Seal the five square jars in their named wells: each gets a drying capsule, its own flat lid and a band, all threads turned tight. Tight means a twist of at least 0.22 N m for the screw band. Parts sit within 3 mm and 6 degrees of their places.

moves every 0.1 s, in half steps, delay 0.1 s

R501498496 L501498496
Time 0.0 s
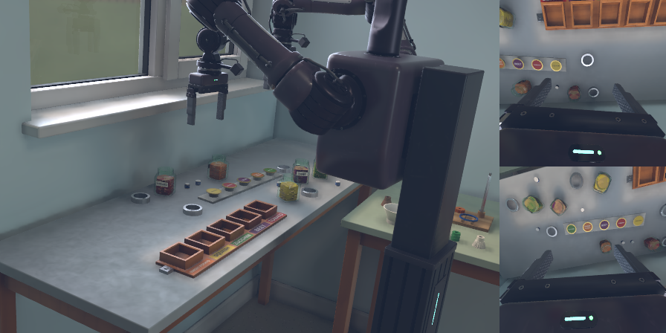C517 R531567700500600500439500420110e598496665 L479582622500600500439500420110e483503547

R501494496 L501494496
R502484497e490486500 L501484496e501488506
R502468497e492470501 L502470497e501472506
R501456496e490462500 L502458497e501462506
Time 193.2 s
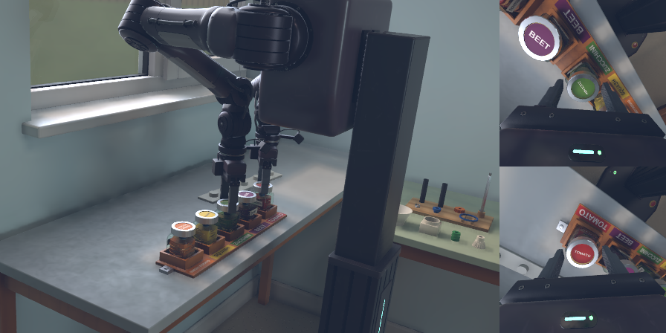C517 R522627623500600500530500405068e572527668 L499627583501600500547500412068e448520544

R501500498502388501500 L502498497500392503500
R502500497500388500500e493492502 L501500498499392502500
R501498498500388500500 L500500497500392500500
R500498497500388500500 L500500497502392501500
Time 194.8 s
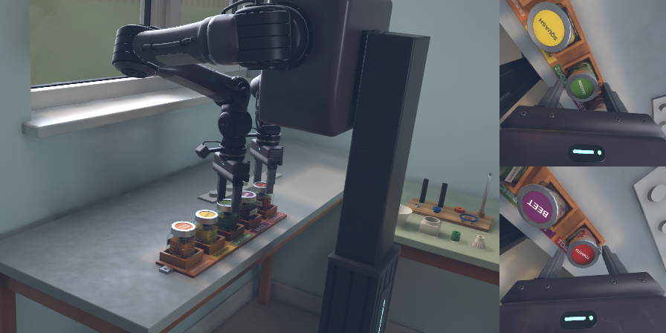C517 R523627623500600500451500587068e568522669 L499628583500600500445500583068e446530540

R502500497500470500500 L500498497500470500500
R501498498500494500500
hold
hold
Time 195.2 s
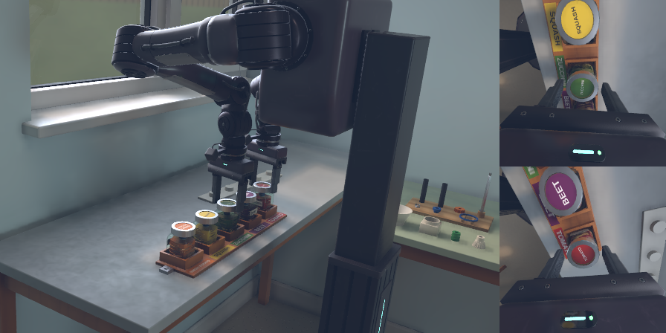C517 R523627623500600500427500568068e568521669 L499627582500600500422500563068e446530539

R500498497500500500473 L501500498500500500473
hold
hold
hold
hold
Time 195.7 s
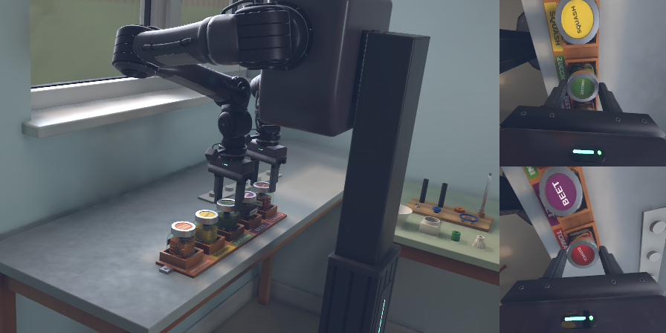C517 R522627623500600500427500568055e568521669 L499628583500600500422500563055e446530540

hold
R501500498500526500500 L501498496500526500500
R501500498500570500500 L501500496500570500500
R501500498502600501500 L501500498500598500500e503468515
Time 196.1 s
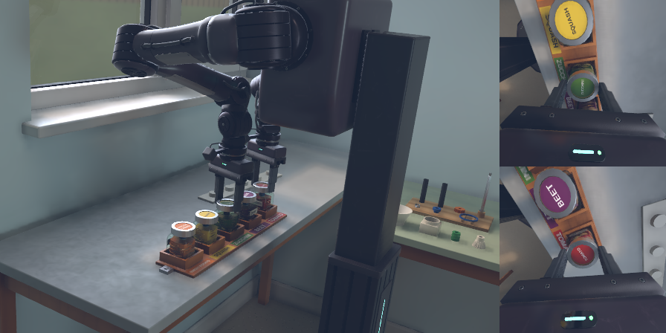C517 R522627623500600499447501584055e568522669 L499628582500600500441500581055e446528540

R501500498500608500500 L501500498500606500500
R501500498500608500500 L501500498500606500500e507464518
R502500497501608498500 L501500498500606500500
R502500497501608498500 L500500497500606500500e513462520
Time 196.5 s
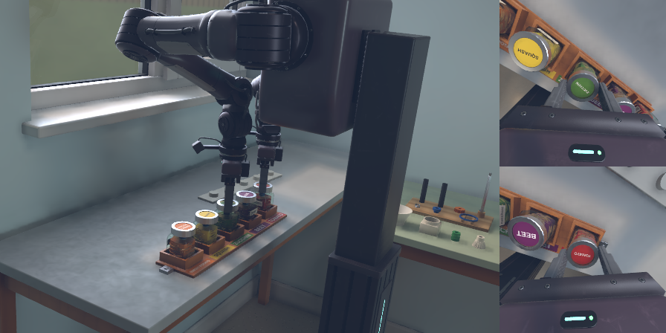C517 R522627623500600500527500596055e570524669 L499628582500600499519500598055e448521545

R502500497500608500500 L500500497502606501500
R502500497500608500500e500502500 L501500498502606501500
R501500496500608500500 L501500498500608500500e508484509
R501500496498608499500 L500500500500608500500e497504500
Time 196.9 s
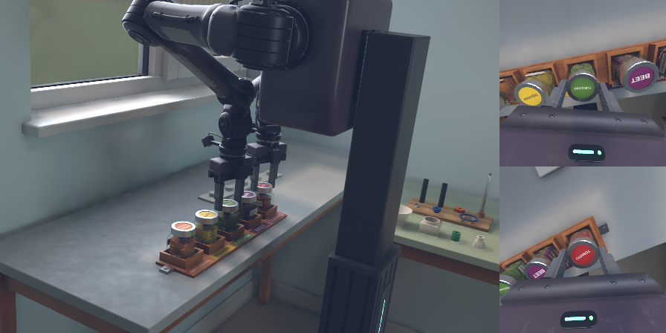C517 R523627623499600500590500544055e571524669 L499628582500600499585501552055e451514548

R501500496498608499500 L500500500501606498500e498504499
R501500496500608500500 L500500500501606498500e496502499
R501500496500608500500 L501500498503606500500e498502499
R501500496498608499500 L501500498503606500500e500498500
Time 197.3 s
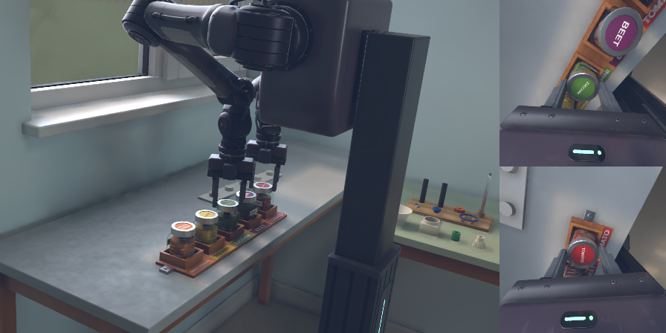C517 R523628623500600501593500463055e571526669 L499628582500600499596500473055e451514548

R501500496498608499500 L501500498501606498500e498502499
R501500496500610500500 L501500498501608498500e500500500
R501500496500610500500 L501500498501608498500e500500500
R500500497499608502500 L503500500503608500500e497506498
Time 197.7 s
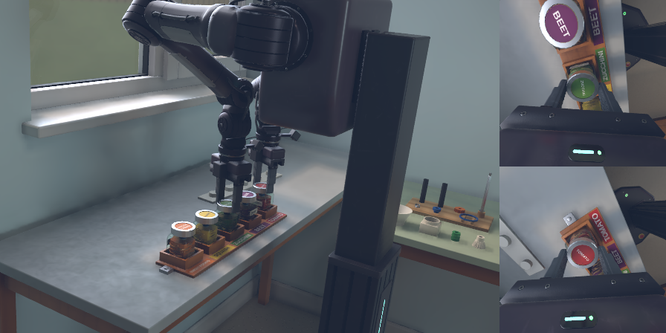C517 R523628623500600501534501406055e572527668 L498628582500600499545499411055e451514548

R500500497499608502500 L503500500502608501500e503502502
R498500496500602500500 L503500500500600500500e502500504
R500500497500592500500 L503500500501590498500e502498501
R500500497499566502500 L501500498501564498500
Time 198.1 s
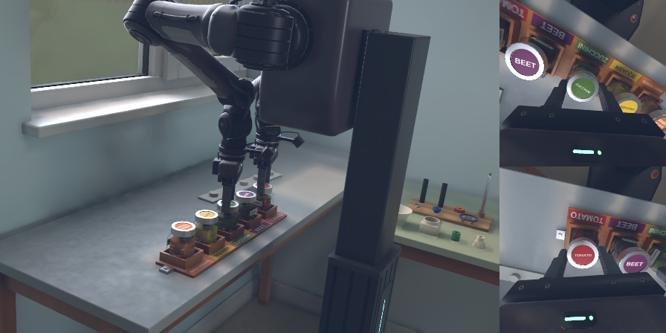C517 R522628623500600501460501408055e572528668 L499628582500600499471499404055e451514548

R501500498499532502500 L501500498501532498500
R502500497
R501500496500506500500
hold
hold
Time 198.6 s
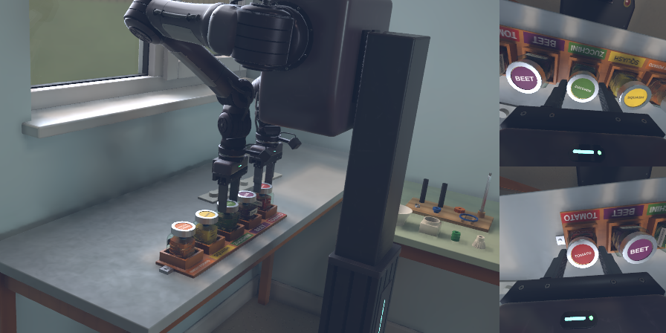C517 R522628623500600500449500414055e573528668 L499628582500600499460499409055e451513549

R501500496500504500513 L501500498502504501513
hold
hold
hold
hold
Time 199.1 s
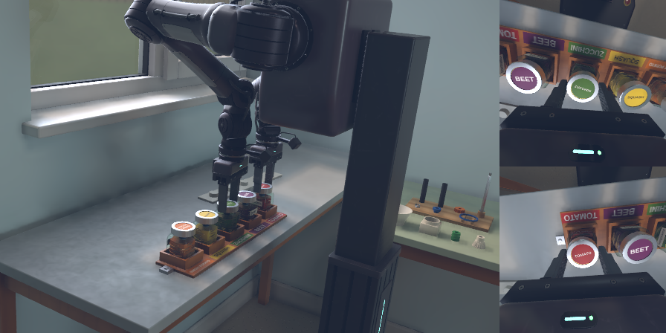C517 R522628623500600500449500414056e573528668 L499628582500600500459500409060e452513549

R501500498
R501492498 L501490496500500500500
R501478498 L501474496
R500460503500496500500 L493460490500488500500
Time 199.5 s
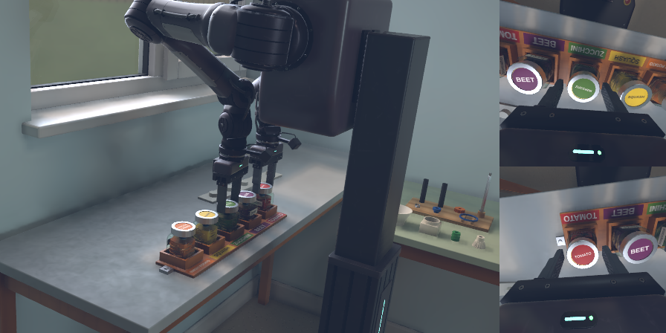C517 R523628623500600500447500415068e573528668 L499628582500600500458500409068e451512549

R501444508500486500500 L484448478500468500500
R499446524501466498500 L471452463500442500500
R499462544501442498500 L456470446500414500500
R498478562500424500500 L446486436500398500500
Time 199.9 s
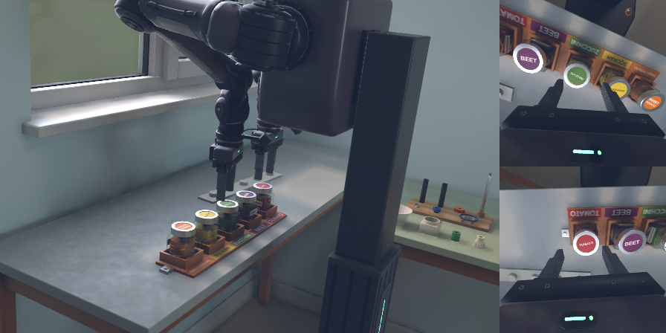C517 R522616628500600500465500406068e580522668 L494617577500600500491500400068e443507537

R498490572500412500500 L443494434500392500500
R499496574500408500500 L443498434500390500500
R499498574500406500500 L443500434500390500500
R498498572502406501500 L444498432500390500500
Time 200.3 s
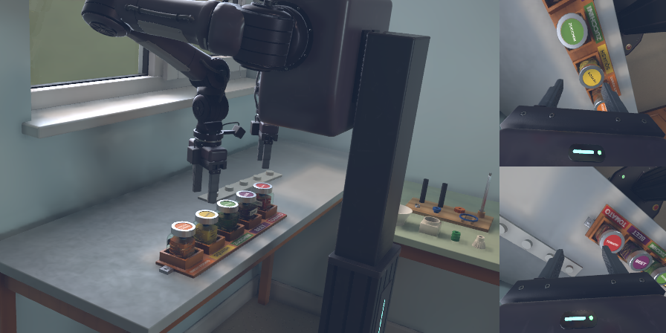C517 R522614644500600499531499405068e588519666 L480616562500600500568500427068e433510514

R499498570502410501500 L444498432500390500500e486504399
R499496560503424500500 L444498432499390502500
R500496540501446498500 L444498432499390502500
R500498523500468500500 L443498434500390500500
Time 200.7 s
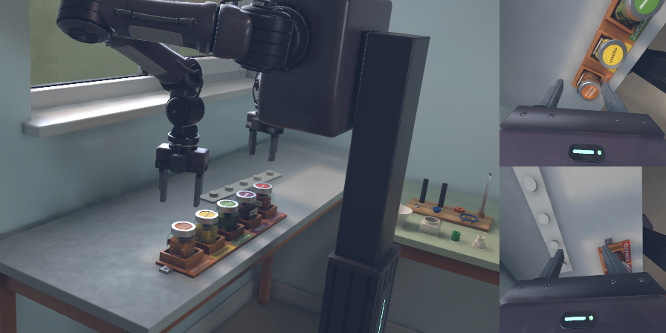C517 R521614659500600500581500441068e590519665 L468615548500600500600500504068e432511490

L443498434500390500500
L444498432500390500500e527500405
Re494494505 L444498432500390500500
L443498434499390502500
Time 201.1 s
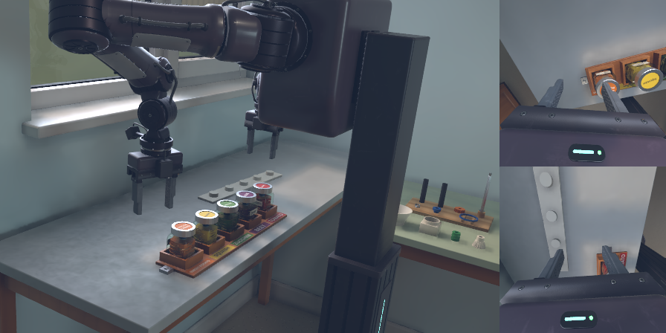C517 R521614661500600500586500449068e590518665 L455615533500600500561499579068e438512466

L443498434499390502500
L443498434500390500500
L443496434500390500500
L445498433500392500500
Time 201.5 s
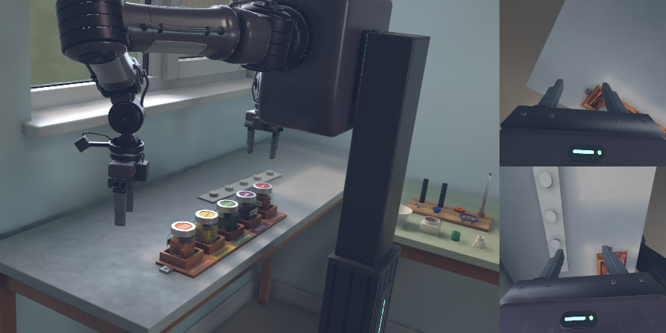C517 R521614661500600500586500449068e590518665 L441615518500600500480500598068e449514450

L446498436499396502500
L454498448497412500500
L469498464500438500500
L483498479500464500500
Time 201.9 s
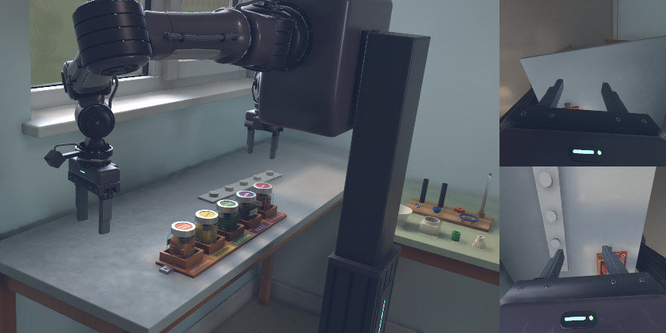C517 R521614661500600500586500449068e590518665 L430614506500600500420500560068e456515442

L494498491
hold
hold
hold
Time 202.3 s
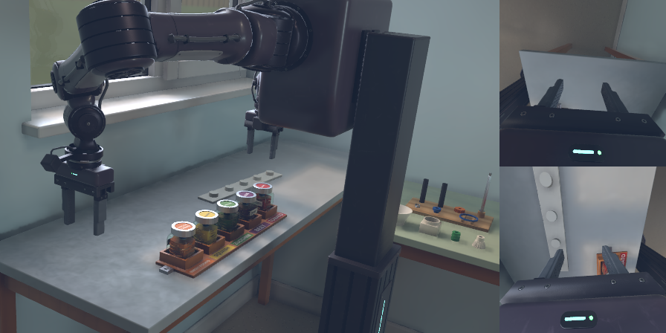C517 R521614661500600500586500449068e590518665 L429614504500600500414500551068e456516442

hold
R503498500
L503498500
hold
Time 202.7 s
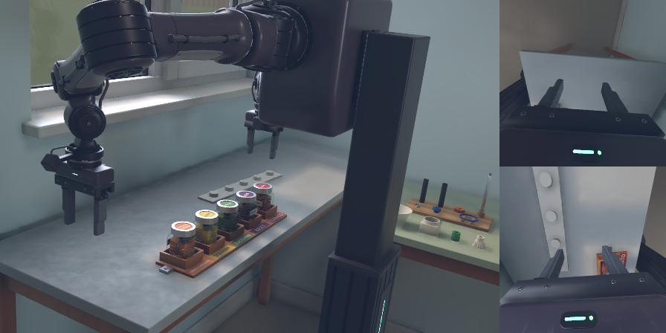C517 R521614661500600500586500449068e590518665 L429614504500600500414500551068e456515442

R503500500
hold
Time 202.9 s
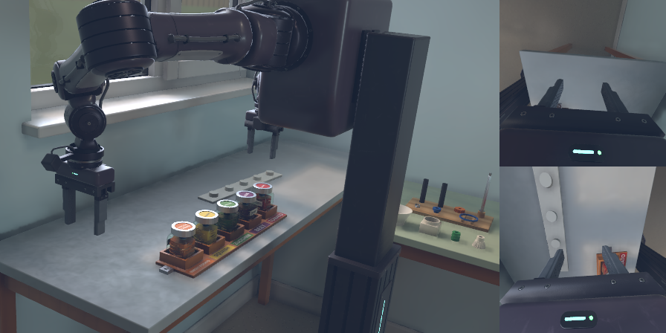C517 R521614661500600500586500449068e590518665 L429614504500600500414500551068e456515442

hold
hold
hold
hold
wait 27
done
